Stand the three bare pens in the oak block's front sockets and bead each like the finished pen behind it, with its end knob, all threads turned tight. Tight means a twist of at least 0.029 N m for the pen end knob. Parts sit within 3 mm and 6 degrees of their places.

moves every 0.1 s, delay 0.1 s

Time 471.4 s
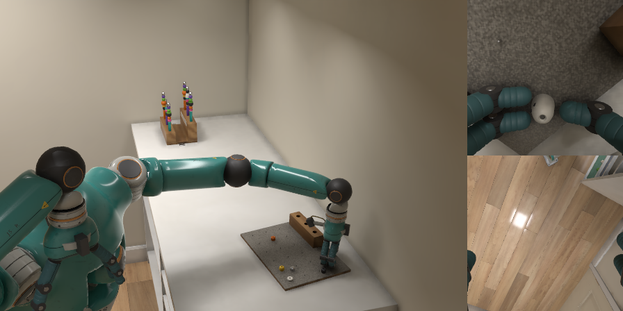C525 R433649428500600500572500570126t500425646i512574647m488574647e387628384 L571739572500600500542500591022t500520629i512481631m488481630e501677598

Li500505500
Li500505500m500505500
Lt500498500i500505500m500505500
Lt500498500i500505500
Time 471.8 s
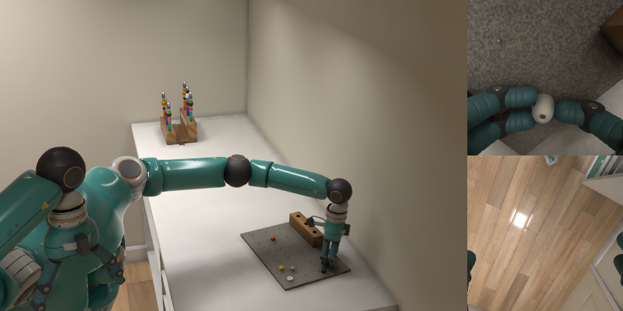C525 R433649428500600500572500570126t500425646i512574647m488574647e387628384 L572739572500600500542500591012t500515629i512486631m488486630e501677598

Lt500502500i500499500m500505500
Lt500501500i500501500m500501500
Lt500498499i500502499m500501499
Lt500496499i500503499m500501499
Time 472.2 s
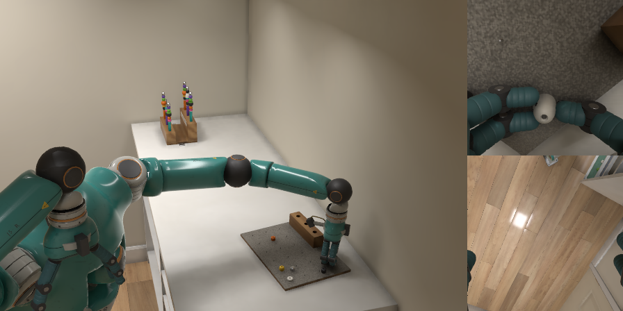C525 R433649428500600500572500570126t500425646i512574647m488574647e387628384 L571739572500600500542500591011t500516629i512487631m488488630e501677597

Lm500502499
hold
hold
L500492501
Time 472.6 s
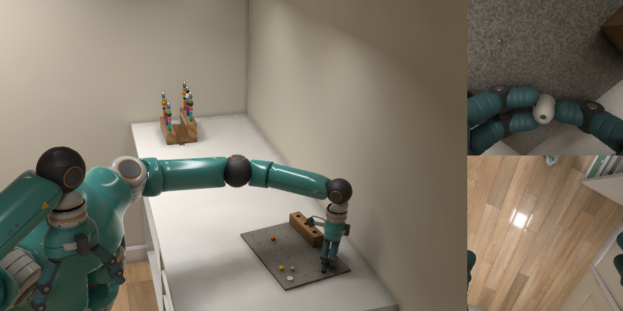C525 R433649428500600500572500570126t500425646i512574647m488574647e387628384 L571739572500600500542500591010t500515629i512487631m488488630e501677598

L500481502
L499468503
L495462507
L487467521
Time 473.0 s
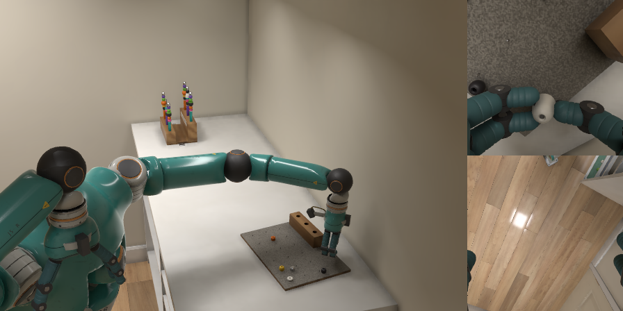C525 R433649428500600500572500570126t500425646i512574647m488574647e387628384 L571729573500600500542500591010t500515629i512487631m488488630e501674599

L478477535
L473486544
L472489545499500500500
L473491545
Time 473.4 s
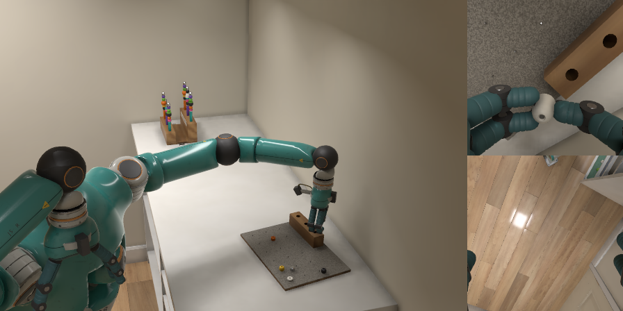C525 R433649429500600500572500570126t500425646i512574647m488574647e387628384 L561720589500600500542500591010t500515629i512487631m488488630e493667613

L473491545
L472491545
L473491544500500500500
L473491544
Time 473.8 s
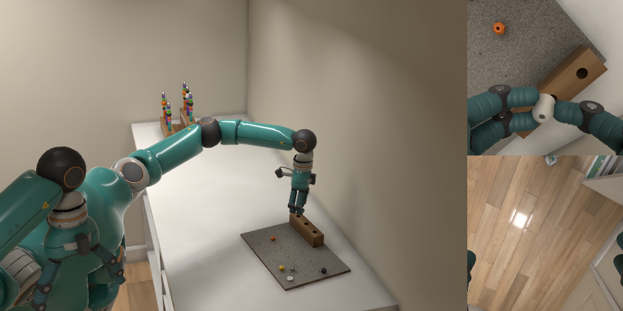C525 R433649428500600500572500570126t500425646i512574647m488574647e387628384 L549716608500600500542500591010t500515629i512487631m488488630e479660629

L472491545
L472491545
L473491544
L475491541
